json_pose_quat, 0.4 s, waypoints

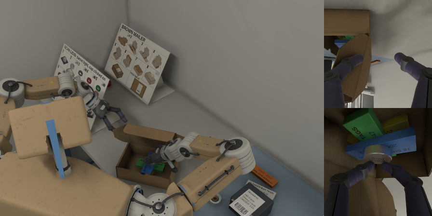R 433 -91 877, 31 61 -73, -90 44 -2, 10, tips 0 -13 146, 0 13 146. L 510 63 946, 10 -70 -71, 99 13 1, 53, tips 0 36 146, 0 -33 146. Base. Camera -477 -460 1983, 72 25 -65, 32 -95 0
{"right": {"position": [0.433, -0.091, 0.877], "rotation": [0.316, -0.496, 0.787, 0.189], "gripper": 0.010, "thumb": [0.000, -0.013, 0.146], "index": [0.000, 0.013, 0.146]}, "left": {"position": [0.510, 0.063, 0.946], "rotation": [0.290, 0.609, 0.695, -0.249], "gripper": 0.053, "thumb": [0.000, 0.036, 0.146], "index": [0.000, -0.033, 0.146]}, "base": [0.000, 0.000, 0.000]}

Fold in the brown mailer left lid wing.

{"right": {"position": [0.429, -0.094, 0.863], "rotation": [0.303, -0.496, 0.791, 0.190], "gripper": 0.030, "thumb": [0.000, -0.021, 0.149], "index": [0.000, 0.026, 0.149]}, "left": {"position": [0.486, 0.029, 0.946], "rotation": [0.276, 0.638, 0.669, -0.264], "gripper": 0.057, "thumb": [0.000, 0.037, 0.146], "index": [0.000, -0.038, 0.147]}, "base": [-0.001, 0.000, 0.000]}
